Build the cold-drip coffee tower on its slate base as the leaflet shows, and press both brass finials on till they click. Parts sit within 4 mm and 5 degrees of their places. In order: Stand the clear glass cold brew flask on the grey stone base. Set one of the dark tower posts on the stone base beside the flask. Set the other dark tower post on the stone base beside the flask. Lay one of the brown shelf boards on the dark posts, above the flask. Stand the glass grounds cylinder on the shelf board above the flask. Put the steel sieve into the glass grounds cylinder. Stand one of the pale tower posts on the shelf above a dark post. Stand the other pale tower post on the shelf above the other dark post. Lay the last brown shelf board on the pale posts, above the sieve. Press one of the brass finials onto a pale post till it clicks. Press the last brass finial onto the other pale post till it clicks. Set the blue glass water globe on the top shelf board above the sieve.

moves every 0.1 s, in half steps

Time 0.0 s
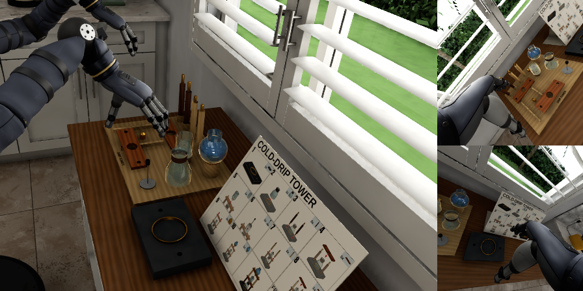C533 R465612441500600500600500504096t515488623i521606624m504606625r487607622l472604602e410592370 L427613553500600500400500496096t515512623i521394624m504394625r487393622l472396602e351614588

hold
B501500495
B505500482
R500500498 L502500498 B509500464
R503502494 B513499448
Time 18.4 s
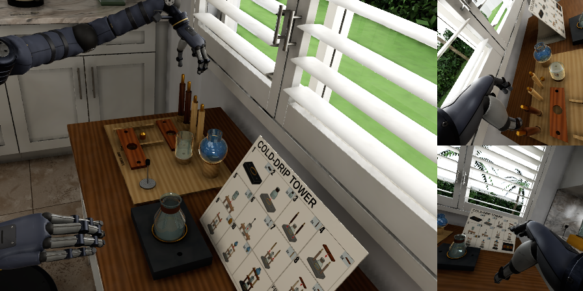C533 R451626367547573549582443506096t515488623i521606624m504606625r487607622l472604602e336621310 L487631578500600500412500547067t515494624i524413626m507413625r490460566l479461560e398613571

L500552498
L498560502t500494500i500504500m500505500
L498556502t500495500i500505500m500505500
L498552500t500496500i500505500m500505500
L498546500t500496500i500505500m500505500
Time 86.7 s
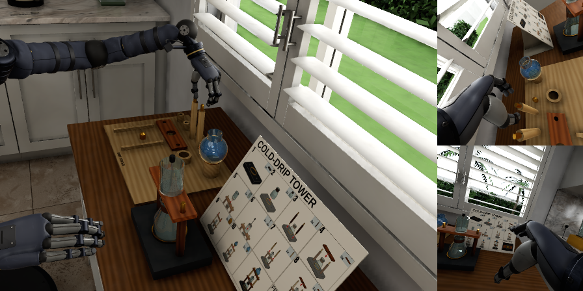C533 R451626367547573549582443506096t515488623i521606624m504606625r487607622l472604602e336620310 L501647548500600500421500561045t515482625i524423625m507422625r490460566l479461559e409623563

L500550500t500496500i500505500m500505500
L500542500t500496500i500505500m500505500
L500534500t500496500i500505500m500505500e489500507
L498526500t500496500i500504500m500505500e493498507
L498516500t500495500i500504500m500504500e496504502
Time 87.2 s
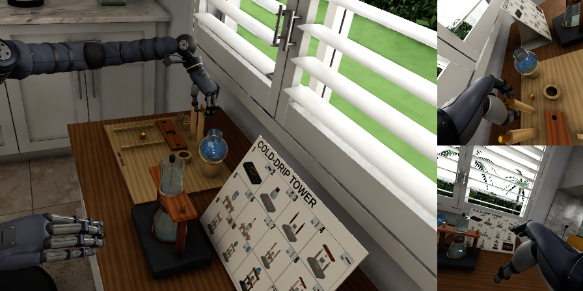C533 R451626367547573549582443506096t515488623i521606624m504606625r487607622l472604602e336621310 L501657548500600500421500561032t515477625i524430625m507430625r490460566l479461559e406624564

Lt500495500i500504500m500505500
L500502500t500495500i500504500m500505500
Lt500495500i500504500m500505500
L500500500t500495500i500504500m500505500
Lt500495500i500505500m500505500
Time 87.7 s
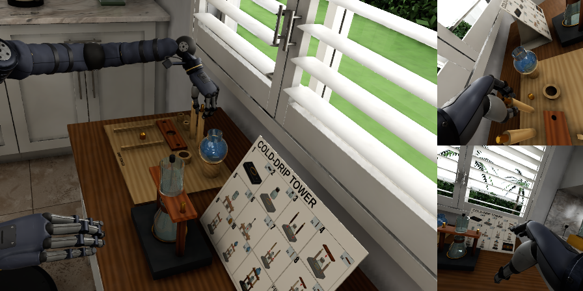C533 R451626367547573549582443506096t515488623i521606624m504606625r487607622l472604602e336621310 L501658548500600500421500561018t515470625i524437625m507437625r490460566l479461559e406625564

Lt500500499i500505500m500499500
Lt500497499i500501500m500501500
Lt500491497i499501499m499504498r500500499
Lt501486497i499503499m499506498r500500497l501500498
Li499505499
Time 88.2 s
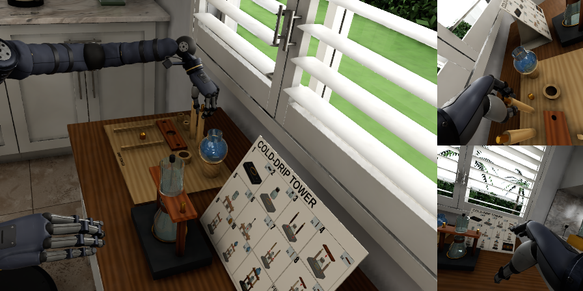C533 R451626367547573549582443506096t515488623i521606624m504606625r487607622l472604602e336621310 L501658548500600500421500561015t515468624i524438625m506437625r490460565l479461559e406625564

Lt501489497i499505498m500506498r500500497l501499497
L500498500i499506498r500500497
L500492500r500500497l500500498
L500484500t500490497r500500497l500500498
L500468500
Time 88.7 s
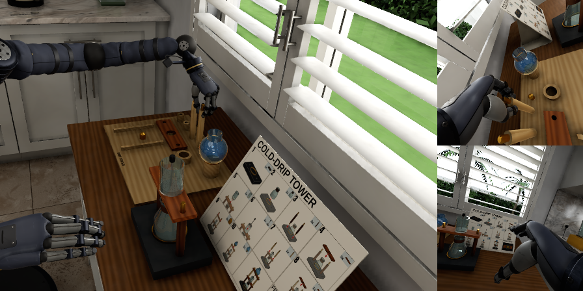C533 R451626367547573549582443506096t515488623i521606624m504606625r487607622l472604602e336621310 L501657548500600500421500561015t515468624i524438625m506438625r490460560l479460555e407625564

L500454500r500499497l500499498
L500454500
L500462500t501487496i499506498m500507497l500499498
L500478500t501486496i499507498m500508497r499499498
Lt501485496
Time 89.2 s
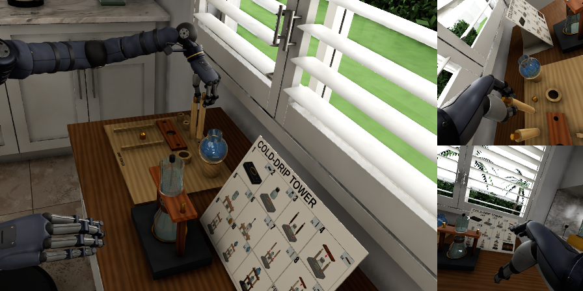C533 R451626367547573549582443506096t515488623i521606624m504606625r487607622l472604602e336621310 L501647548500600500421500561014t515468624i524439625m506438625r490459557l478459552e409622563

L500498500r500499499l500499499
Lr500498499
Ll501500502
hold
hold
Ll501501502
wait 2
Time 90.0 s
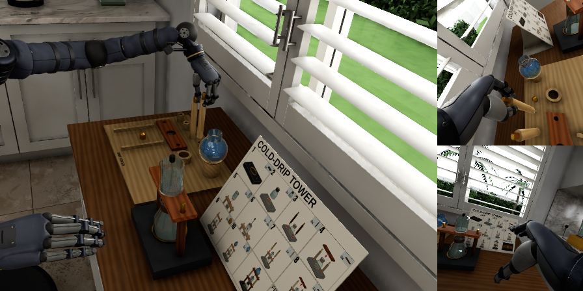C533 R451626367547573549582443506096t515488623i521606624m504606625r487607622l472604602e336621310 L501647548500600500421500561014t515467625i524439625m506438626r490457556l479459554e409622563

hold
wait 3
L498480500
L498458498
L499434490
L500418480
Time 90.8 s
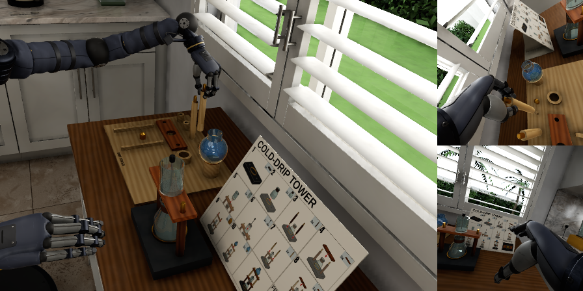C533 R451626367547573549582443506096t515488623i521606624m504606625r487607622l472604602e336621310 L501637547500600500421500561014t515467625i524439625m506438626r490457556l479459554e411620562

L499414458
L497422434
L495438414
L495454402
L497464396
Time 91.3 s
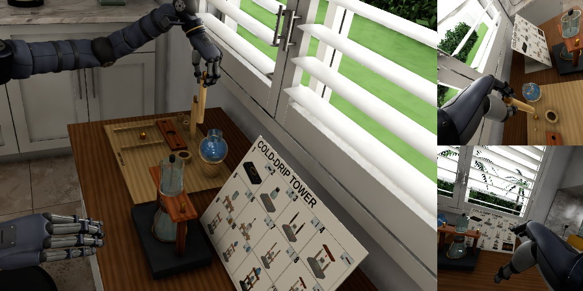C533 R451626367547573549582443506096t515488623i521606624m504606625r487607622l472604602e336621310 L500620526500600500421500561014t515467625i524439625m506438626r490457556l479459554e418617556

L497466396500500500500e529494469
L495466396e531488467
L495464396
L495464396
L495466396500500498500
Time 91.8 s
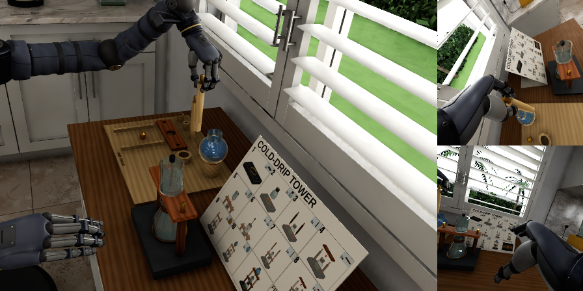C533 R451626367547573549582443506096t515488623i521606624m504606625r487607622l472604602e336621310 L498611499500600500421500561014t515467625i524439625m506438626r490457556l479459554e427614545

L495466396
L495466396
L495466396
L497466396
L497466396
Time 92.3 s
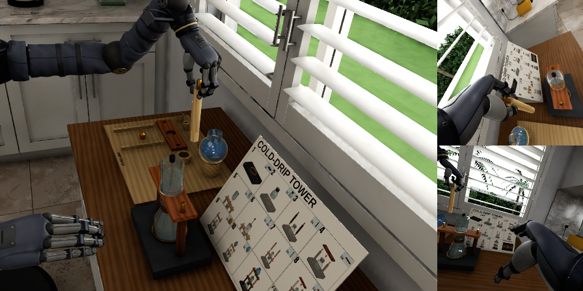C533 R451626367547573549582443506096t515488623i521606624m504606625r487607622l472604602e336621310 L497602471501600500421500561014t515467625i524439625m506438626r490457556l479459554e436609528

L495464396
L495464396
L495466396500500498500
L495466396
L495466396
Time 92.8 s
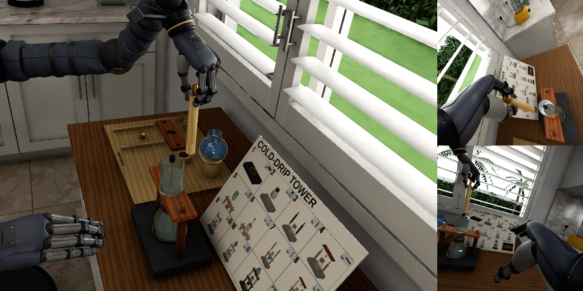C533 R451626367547573549582443506096t515488623i521606624m504606625r487607622l472604602e336621310 L496593443501600500421501561014t515467625i524439625m506438626r490457556l479459554e441599506

L495470396
L495480398e492460422
L494514410
L496550430
L500574462
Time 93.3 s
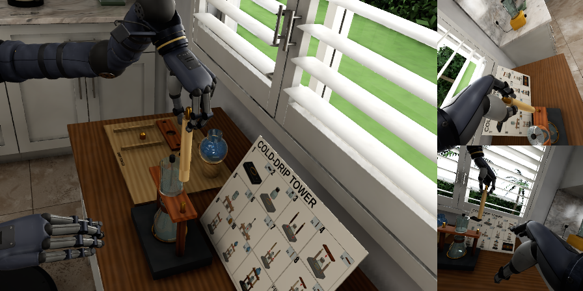C533 R450626366547573549582443506096t515488623i521606624m504606625r487607622l472604602e336621310 L494596419501600501421501561014t515467625i524439625m506438626r490457556l479459554e440594488

L501572488
L500554500
L498532502
L498516500
L500508500
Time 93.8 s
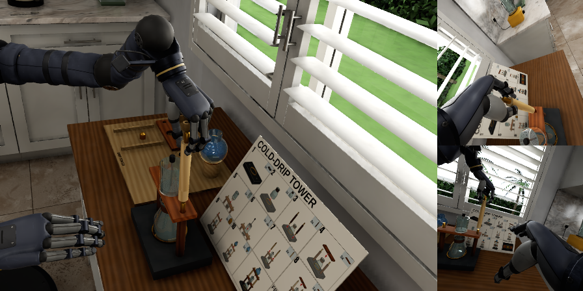C533 R451626367547573549582443506096t515488623i521606624m504606625r487607622l472604602e336621310 L495607419501600500421501561014t515467625i524439625m506438626r490457556l479459554e441604491

hold
hold
hold
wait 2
L500502500
L500506502
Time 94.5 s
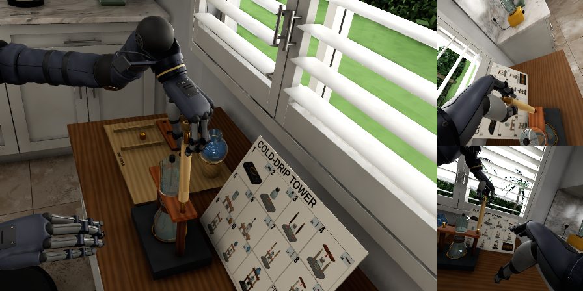C533 R451626367547573549582443506096t515488623i521606624m504606625r487607622l472604602e336621310 L495608419501600500421501561014t515467625i524439625m506438626r490457556l479459554e441604491

L500510502
L500512502
L500516500
L500516500
L500510502
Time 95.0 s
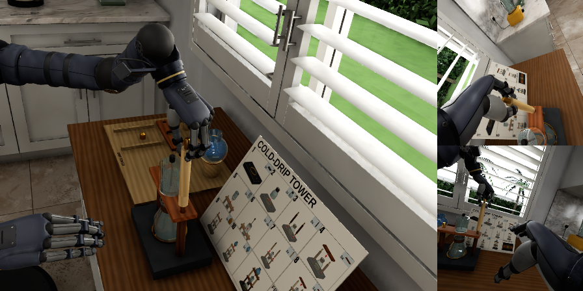C533 R451626367547573549582443506096t515488623i521606624m504606625r487607622l472604602e336621310 L495611419501600500421501561014t515467625i524439625m506438626r490457556l479459554e442607492

hold
L498500500
hold
L500502500
L500510500
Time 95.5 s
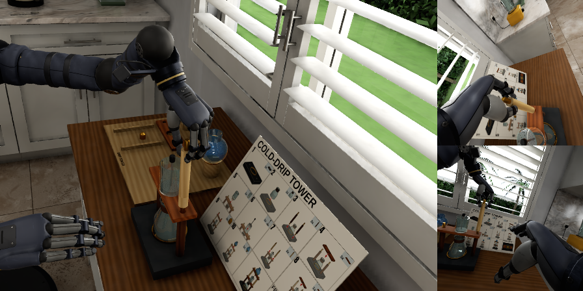C533 R451626367547573549582443506096t515488623i521606624m504606625r487607622l472604602e336621310 L495612419501600500421501561014t515467625i524439625m506438626r490457556l479459554e442607492

L500520500
L500524500
L500520500
hold
L498502500
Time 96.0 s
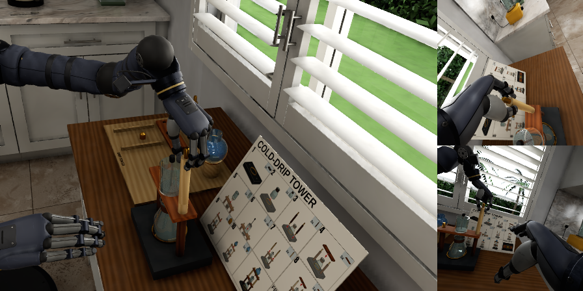C533 R451626367547573549582443506096t515488623i521606624m504606625r487607622l472604602e336621310 L495617419501600500421501561014t515467625i524439625m506438626r490457556l479459554e442610493

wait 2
Lt501489497i499505499m500506498l500501501
Lt500496499i500502499m500502499
Lt500501500i500499500m500499500l500499500
Lt500502500i500498500m500498500l500499499
Lt500503500i500497500m500497500
Lt500504500i500496500m500496500l501500500
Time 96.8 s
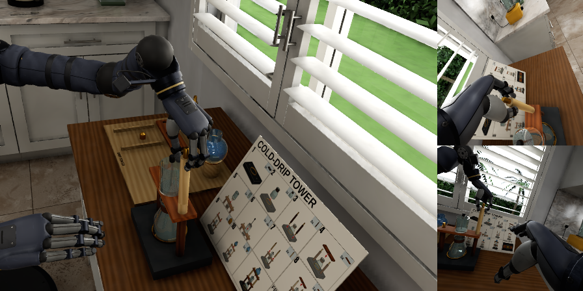C533 R451626367547573549582443506096t515488623i521606624m504606625r487607622l472604602e336621310 L495617419501600500421501561019t515470625i525436625m507435626r490457556l478459554e442611493

Lt500511500i500490500m500490500r500500503l501501502
Li499492500m500493500r500501504l501501504
Lt500506500r500503507l500501504
Lr500501504
Lr500500502l500500502
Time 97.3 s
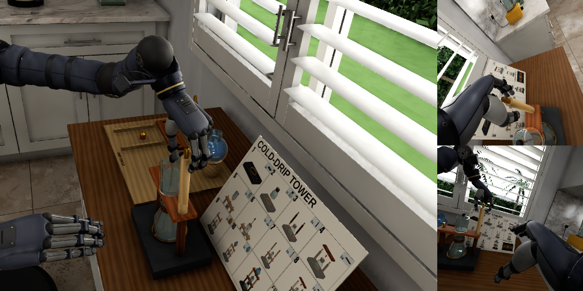C533 R451626367547573549582443506096t515488623i521606624m504606625r487607622l472604602e336621310 L495617419501600500421501561038t515480625i524427625m507427626r490459562l478461558e442611493

Lr500500502
hold
Lr500500502
Lr500500502
hold
Lr500501501
Lt500502500i500497500m500497500r500501501
L500490502t500507500i500492500m500492500
L503478508
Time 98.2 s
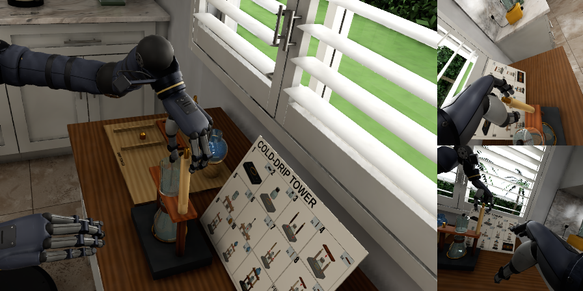C533 R451626367547573549582443506096t515488623i521606624m504606625r487607622l472604602e336621310 L495616419501600500421501561044t515483625i524424625m507423626r490460566l478461560e442610493

L505468524
L509466545
L516476573
L522490594e497500569
L526506606
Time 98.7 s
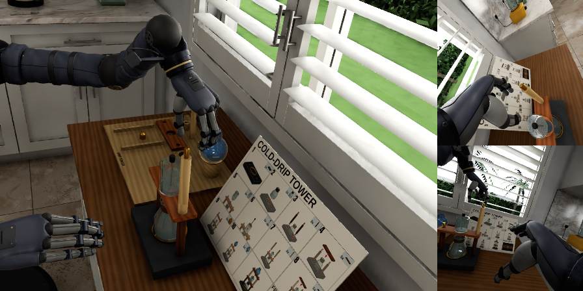C533 R451626367547573549582443506096t515488623i521606624m504606625r487607622l472604602e336621310 L498610433502600500421501561053t515487625i524419625m507419626r490460566l478461560e442608502

L526514608
L524520606500500502500
L524522606
L522524606
L520522607
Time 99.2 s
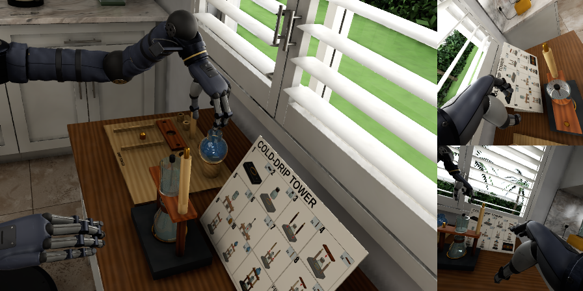C533 R451626367547573549582443506096t515488623i521606624m504606625r487607622l472604602e336621310 L505615462501600500421501561053t515487625i524419625m507419626r490460566l478461560e439613521

L514522607
L510522608
L506524608
L504524608
L498522609e464506562
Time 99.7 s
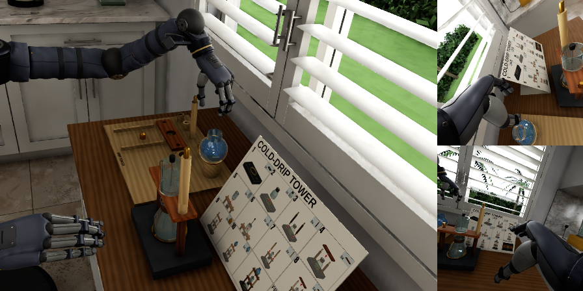C533 R451626367547573549582443506096t515488623i521606624m504606625r487607622l472604602e336621310 L507621491501600500421501561053t515487625i524419625m507419626r490460566l478461560e432617538

L493522607
L490522608500500502500
L485522606
L481524607
L477524607
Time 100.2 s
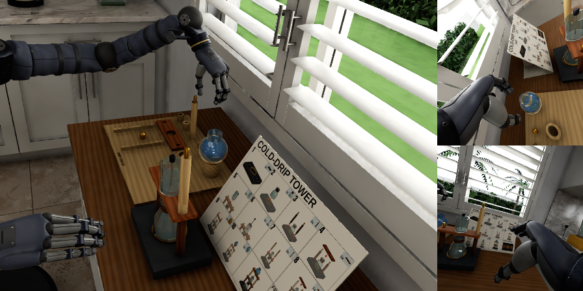C533 R451626367547573549582443506096t515488623i521606624m504606625r487607622l472604602e336621310 L504627520500600500421500561053t515487625i524419625m507419626r490460566l478461560e421619552

L475522605
L473522605
L473524605
L473526604
L474530595
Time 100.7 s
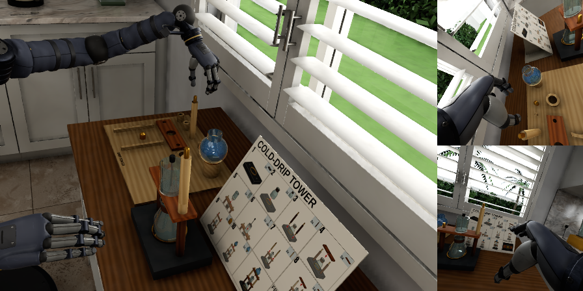C533 R451626367547573549582443506096t515488623i521606624m504606625r487607622l472604602e336621310 L498634548500600500421500561053t515487625i524419625m507419626r490460566l478461560e409618564

L479532585
L484530560
L492528535
L496520517
L497508508
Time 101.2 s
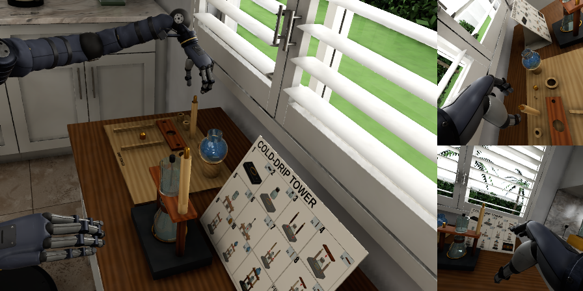C533 R451626367547573549582443506096t515488623i521606624m504606625r487607622l472604602e336621310 L494641562500600500421500561053t515487625i524419625m507419626r490460566l478461560e404618568

L498502502
hold
hold
L500524498t500493499i500504500m500505499e491496507
L500550500t500492499i500505500m500506499
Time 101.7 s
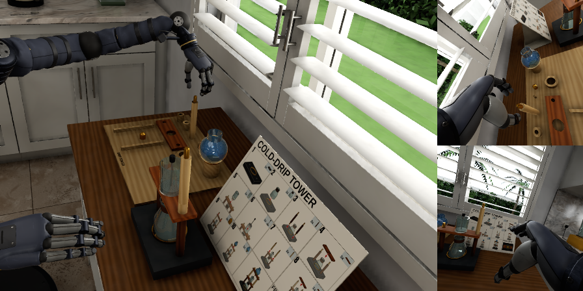C533 R451626367547573549582443506096t515488623i521606624m504606625r487607622l472604602e336621310 L494645562500600500421500561047t515483624i524421625m507422625r490460566l478461560e403618568

L498558502i500505500m500505500
L498552502498500500500t500496500i500505500m500505500
L498542500i500505500m500505500
L500534500t500497500i500505500m500505500
L500526500t500497500i500505500m500505500
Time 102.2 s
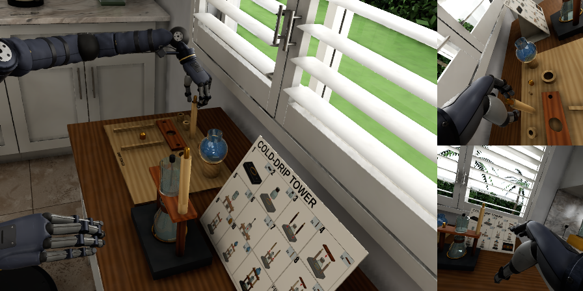C533 R451626367547573549582443506096t515488623i521606624m504606625r487607622l472604602e336620310 L494657563500600500421500561033t515477624i524429625m507430625r490460566l478461560e400619570

L500518500t500497500i500505500m500505500
L500508500t500497500i500505500m500505500
Lt500496500i500505500m500505500
Lt500496500i500505500m500505500
Lt500496500i500505500m500505500
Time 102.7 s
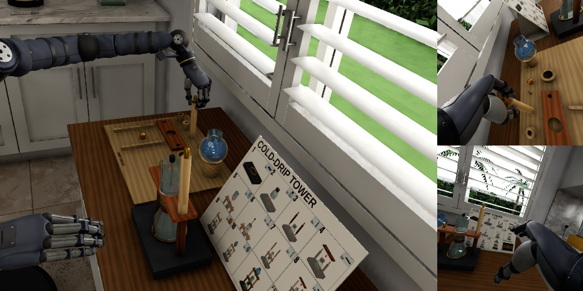C533 R451626367547573549582443506096t515488623i521606624m504606625r487607622l472604602e336620310 L494658563500600499421500561020t515472624i524437626m507438625r490460566l478461560e399620570

Lt500496500i500505500m500505500
Lt500498500i500506500m500505500
Li500502499m500501499
Lt501492497i499503498m500503498r500500498l501500499
Lt501485496i499504498m499504497r500500497l501500497
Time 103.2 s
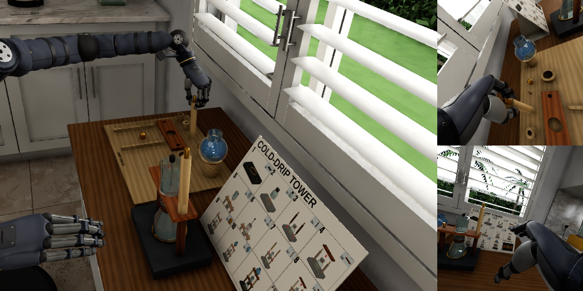C533 R451626367547573549582443506096t515488623i521606624m504606625r487607622l472604602e336620310 L494658563500600500421500561016t515471624i524440625m507440625r490460565l479461559e399620570

Lt501485495i499506498m499506497r500500497
Lt501486496i499507498r500500497l501500497
Lm500507498r500500497
L500492500r500500497l500500498
L500482500r500500497l500500498
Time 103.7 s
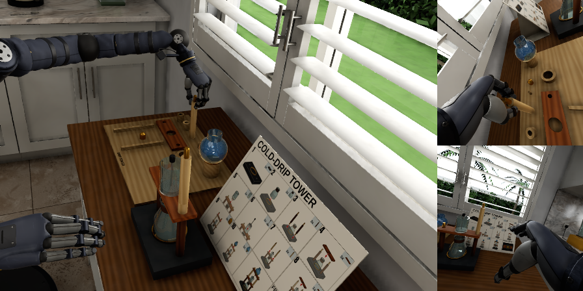C533 R451626367547573549582443506096t515488623i521606624m504606625r487607622l472604602e336620310 L494657563500600499421500561014t515469624i524440625m506440625r490460560l479460555e400620570

L500468500
L498456498r500499497l500499498
L498454498
L500460500
L500476500r499499499l500499498
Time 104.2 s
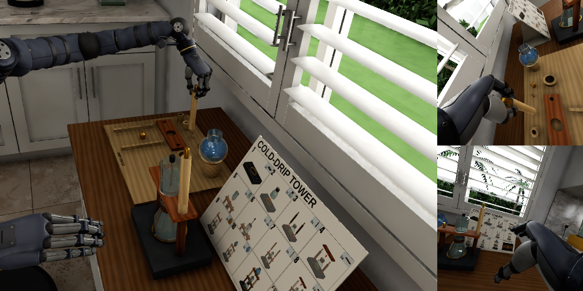C533 R451626367547573549582443506096t515488623i521606624m504606625r487607622l472604602e336620310 L494647563500600499421500561014t515469624i524440625m506440625r490459557l479459552e401618569

hold
hold
L500500500r500499499l501501502
hold
hold
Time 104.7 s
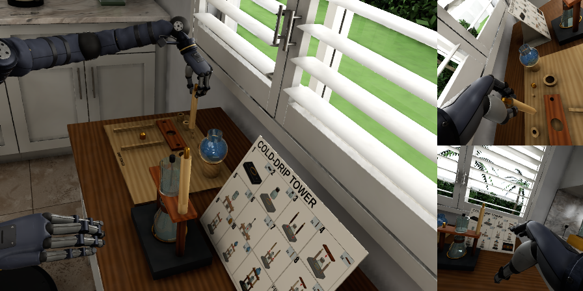C533 R451626367547573549582443506096t515488623i521606624m504606625r487607622l472604602e336620310 L494647563500600499421500561014t515469624i524440625m506440625r490458556l479460552e401618569

Ll501500502
hold
Ll501501502
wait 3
L496492484
L494484464
L492476441500502500500
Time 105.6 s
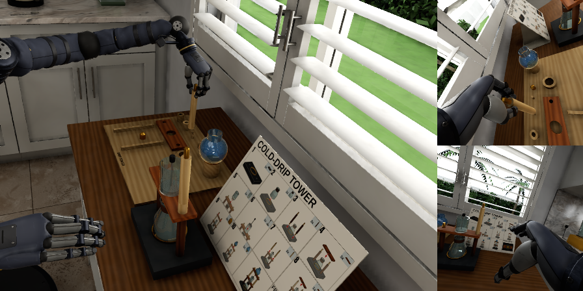C533 R451626367547573549582443506096t515488623i521606624m504606625r487607622l472604602e336620310 L493646559500600500421500561014t515469624i524440625m506440625r490458556l479461555e401618569

L490470425500504500500
L489464413500504500500
L486460405500504498500
L485460401500504498500
L485462401498504500500
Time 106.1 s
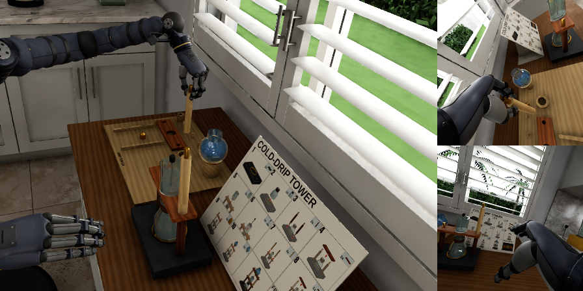C533 R451626367547573549582443506096t515488623i521606624m504606625r487607622l472604602e336620310 L490636536501600500423501564014t515469624i524440625m506440625r490458556l479461555e401617569

L487462401498506500500
L487460403500506500500
L487460403500506498500e539504472
L485460403500506498500
L485460401498506500500
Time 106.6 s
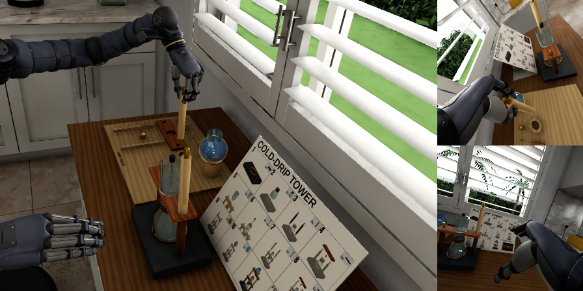C533 R451626367547573549582443506096t515488623i521606624m504606625r487607622l472604602e336621310 L486626510502600500427501568014t515469624i524440625m506440625r490458556l479461555e411620562

L485462401498506500500
L487462403500506498500
L485462403500506498500
L485460401500506500500
L485460401500504500500
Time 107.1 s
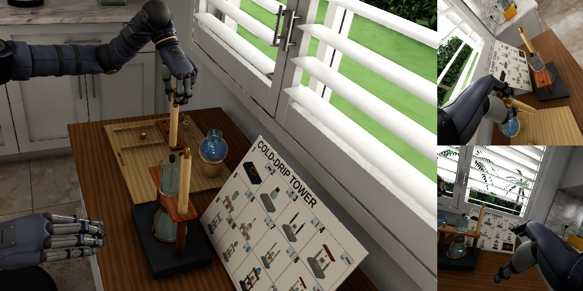C533 R451626367547573549582443506096t515488623i521606624m504606625r487607622l472604602e336621310 L482616484502600499430502572014t515469624i524440625m506440625r490458556l479461555e425619547

L487462403498504498500
L488466407498504498500
L487472417
L489478431500502500500
L493488452
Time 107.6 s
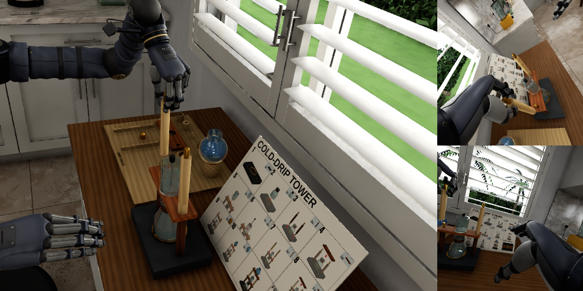C533 R451626367547573549582443506096t515488623i521606624m504606625r487607622l472604602e336621310 L479608460503600499432503574014t515469624i524440625m506440625r490458556l479461555e435614530

L495496470
L498502486
L499502494
hold
hold
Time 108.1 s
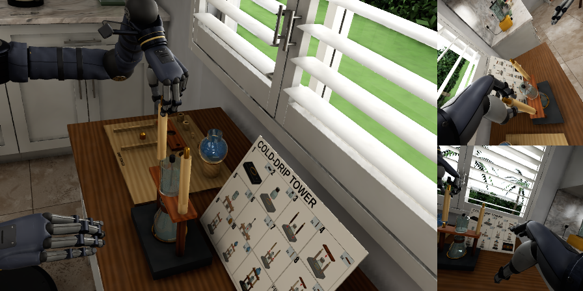C533 R451626367547573549582443506096t515488623i521606624m504606625r487607622l472604602e336621310 L478607456503600499433503574014t515469624i524440625m506440625r490458556l479461555e437614527

hold
hold
hold
L500502504
L500508504
L500510504
